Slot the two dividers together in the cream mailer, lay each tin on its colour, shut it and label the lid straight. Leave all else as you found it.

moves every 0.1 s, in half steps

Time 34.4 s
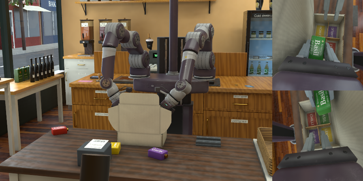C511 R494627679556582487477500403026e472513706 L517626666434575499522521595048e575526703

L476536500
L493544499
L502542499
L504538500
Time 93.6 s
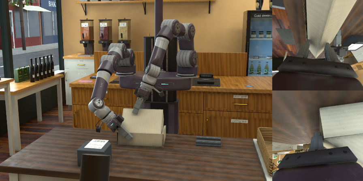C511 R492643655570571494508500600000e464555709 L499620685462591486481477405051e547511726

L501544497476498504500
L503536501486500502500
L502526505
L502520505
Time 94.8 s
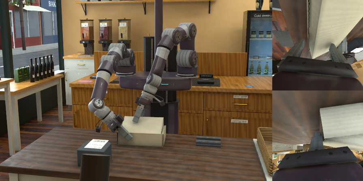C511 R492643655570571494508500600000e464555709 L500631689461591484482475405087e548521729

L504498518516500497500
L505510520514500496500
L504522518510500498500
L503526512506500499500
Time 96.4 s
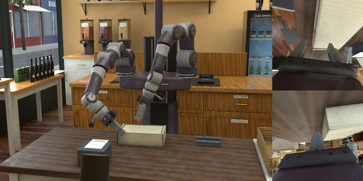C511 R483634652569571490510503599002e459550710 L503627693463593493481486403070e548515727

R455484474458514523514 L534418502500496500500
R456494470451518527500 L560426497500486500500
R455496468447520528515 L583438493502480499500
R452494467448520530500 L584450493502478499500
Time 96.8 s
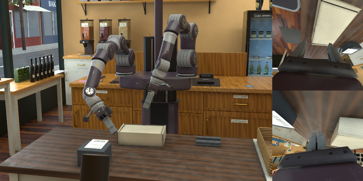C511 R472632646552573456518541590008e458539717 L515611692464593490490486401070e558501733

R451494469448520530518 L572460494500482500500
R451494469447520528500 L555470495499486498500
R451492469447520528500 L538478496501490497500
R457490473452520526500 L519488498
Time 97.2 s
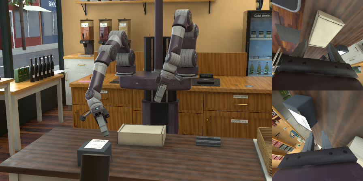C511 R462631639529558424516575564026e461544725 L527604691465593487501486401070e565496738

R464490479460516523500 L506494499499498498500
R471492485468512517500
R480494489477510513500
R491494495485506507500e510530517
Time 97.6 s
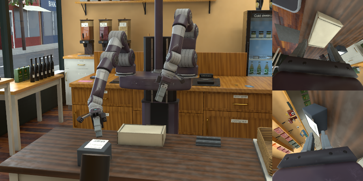C511 R455630635514542410510589544026e463553730 L528604691466593486502486401070e565495739

hold
hold
hold
hold
hold
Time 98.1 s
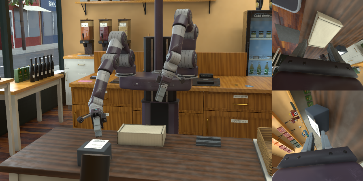C511 R455629635513540409510591541026e463555732 L528604691466593486502486401070e565495739

hold
R503498501
hold
hold
hold
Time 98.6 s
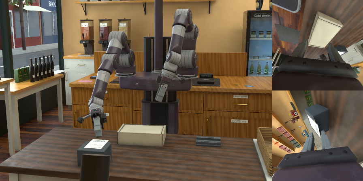C511 R455629634513539409510591541026e464555732 L528604691466593486502486401070e565495739

R510500489
R517502475
R515504469
R509508472
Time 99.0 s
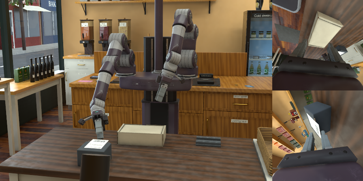C511 R457631629513540409510591541026e465558729 L528604691466593486502486401070e565495739

R506508475
R505508482
R503504492501500502500
hold
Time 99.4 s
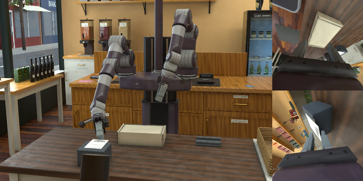C511 R458632625513540409510591541026e465561726 L528604691466593486502486401070e565495739

R501496502500500500500
R501496502500500500474
hold
hold
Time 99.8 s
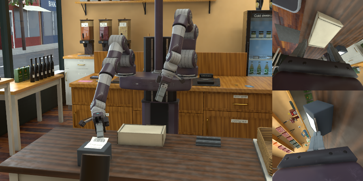C511 R458631625513539409509591540000e465561726 L528603691466593486502486401070e565495739

hold
hold
L499500498
hold
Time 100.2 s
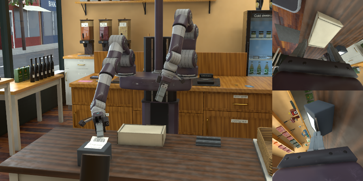C511 R458631625513539409509591540000e465561726 L528604691466593486502486401070e565495739

hold
R502506510
R505498522
R506476528
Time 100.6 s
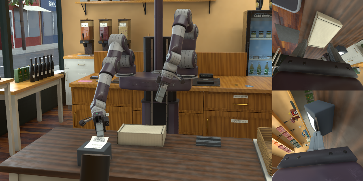C511 R459631626513539409509591541000e466560727 L528604690466593486502486401070e565495739

R508448532
R507422521
R510424517
R531446534504498498500e515434524 Le499502498
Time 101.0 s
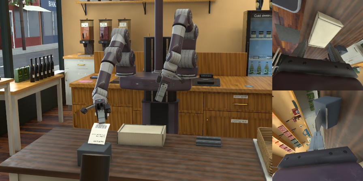C511 R461615632513540409509591541000e467546733 L528604691466593486502486401070e565495739

R557468558505496498500
R577482577505496498500
R587492590504496498500
R589496594504496498500
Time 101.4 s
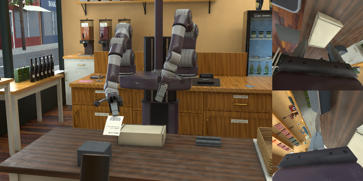C511 R478612649515543411510589545000e475534742 L528604691466593486502486401070e565496739

R588502592505496498500
R586508588505496498500
R585512591505496498500
R578514585505496498500
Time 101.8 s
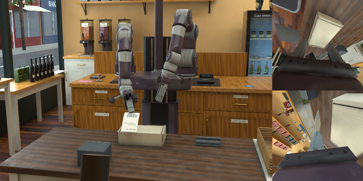C511 R494613666517546413510587548000e483524747 L528604691466593486502486401070e565496739

R570516576504496498500
R553514559504496498500
R537510543
R519504522
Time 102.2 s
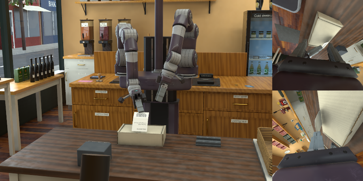C511 R506616680519548414510586551000e490522750 L528604691466593486502486401070e565496739

hold
R501500502
R501500502500498500500
hold
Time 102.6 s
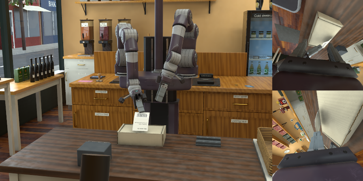C511 R507616680520548415509586551000e491522750 L528604691466593486502486401070e565496739

hold
R505496502498500501500e506498495
R512496501e510498489
R510512507502500499500e511502482
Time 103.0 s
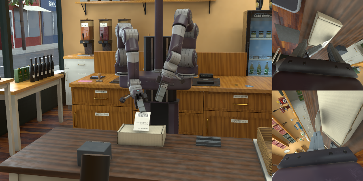C511 R508616680520548414509586550000e492522748 L528604691466593486502486401070e565495739

R504530514508500499500
R503538521518500496500
R504538524524500496500
R504536523523500496500
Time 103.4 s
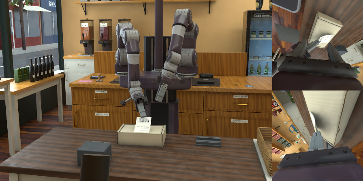C511 R509624684521557420511579560000e493523745 L528604691466593486502486401070e565495738

R501536517521500497500
R500530511516500497500
R501524506513500499514
hold
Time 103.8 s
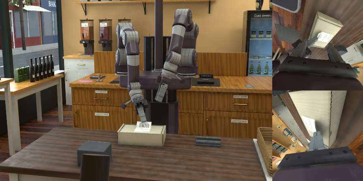C511 R509631686522566428513571569000e493525743 L528604691466593486502486401070e565495738

R501504506
R501500502
R499496503
R496486511
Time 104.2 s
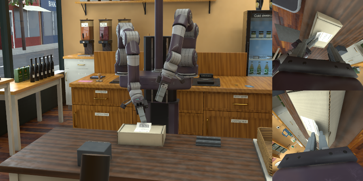C511 R509631687522567429513571570014e493525743 L528604691466593486502486401070e565495738

R496476520
R494476520
R495480518
R498488510
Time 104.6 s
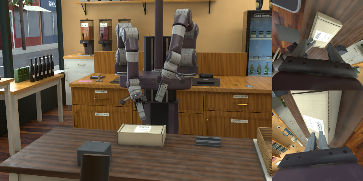C511 R508626691522567429513571570014e492520746 L528604691466593486502486401070e565495738

hold
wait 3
R499498503
hold
R498500501
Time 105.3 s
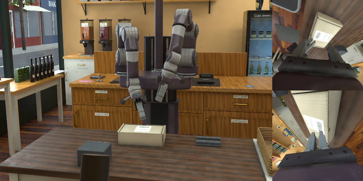C511 R508626691522567429513571570014e492520746 L528604691466593486502486401070e565495738

hold
hold
hold
R502512484505500498493e499506478
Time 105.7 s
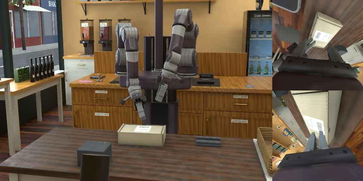C511 R508627690522567429513570570012e492520746 L528604691466593486502486401070e565495738

R505524467510498498486e501514458
R504526465511498500500
R503522472510500498500
R501518488
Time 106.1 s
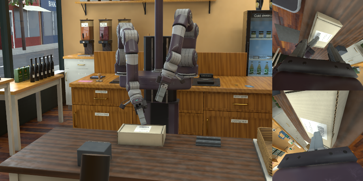C511 R509633683524572434514564575000e491523739 L528604691466593486502486401070e565495739

R500518500
R501514502
R501512502
hold
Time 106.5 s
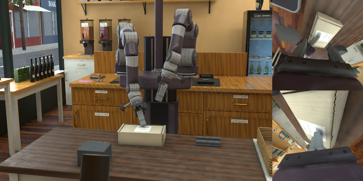C511 R509635683524571434514565575000e492526737 L528603691466593486502486401070e565495738

hold
R498498496
R497488488
R493486461
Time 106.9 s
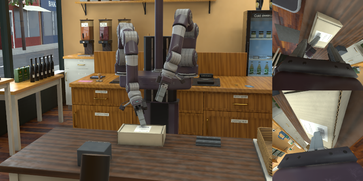C511 R508633680524572434514564575000e491525737 L528604691466593486502486401070e565495738

R491490441
R491500456
R496510482
R500512496
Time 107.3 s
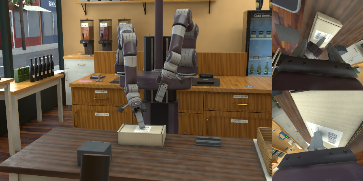C511 R507634672524572434514564575000e490527733 L528604691466593486502486401070e565495738

R501510502
hold
R500508500
R498498496
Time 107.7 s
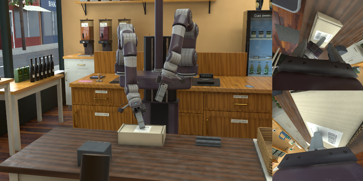C511 R507634672524571434513565575000e490527733 L528604691466593486502486401070e565495738

R496488486
R493484461
R491490447
R493500459
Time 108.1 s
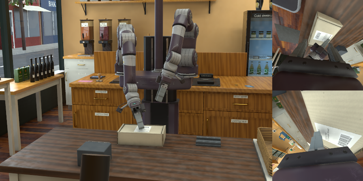C511 R505633663524572434514564575000e488527730 L528604691466593486502486401070e565495738

R495508480
R498512496
R499510503
hold
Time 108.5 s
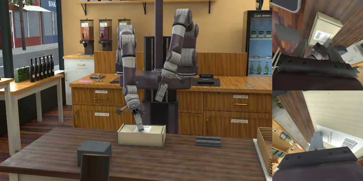C511 R505634662524571434514565575000e488529728 L528603691466593486502486401070e565495738

hold
R499510503503500501500
hold
hold
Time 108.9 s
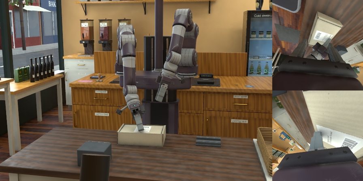C511 R505634662524571434513565575000e488529728 L528604691466593486502486401070e565495738

R498486510
R495462518502500499515
R490438526
R487428539500500500534
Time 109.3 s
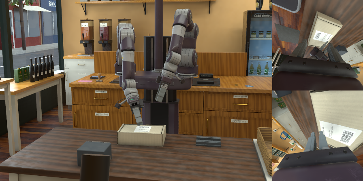C511 R503625665524572434513565575029e487522733 L528604691466593486502486401070e565495738

R485420549
R484416551500500500516
R485420549
R487432543502500499508
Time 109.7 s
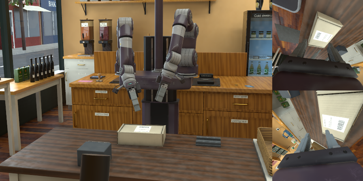C511 R500607676523571434514565575061e485506746 L528604691466593486502486401070e565495738

R489448534
R493462523
R497482512
hold
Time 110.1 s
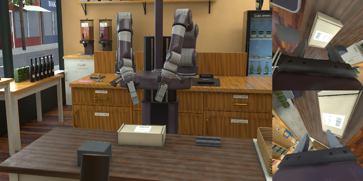C511 R498601680524572434514564575060e484499753 L528604691466593486502486401070e565495738

R501498502
hold
hold
hold
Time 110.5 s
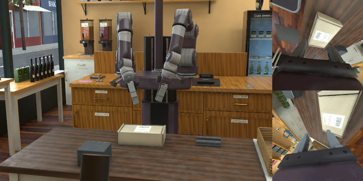C511 R498601680524572435514564575060e484499753 L528604691466593486502486401070e565495738

hold
hold
hold
hold
